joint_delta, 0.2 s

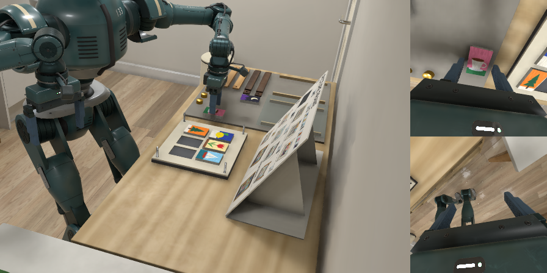R joints 87 76 -69 130 -80 104 -126, 327 -303 975, 0 -1 -100, 0 -100 1, 110. L joints 64 76 -73 130 80 -87 79, 331 296 842, 0 0 -100, 42 -91 0, 63. Torso joints 330. Base. Camera 1136 -782 1504, -53 68 -51, 76 64 7

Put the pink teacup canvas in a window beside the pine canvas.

R500501500500500500500500 L483496490494479518495500 B500500500
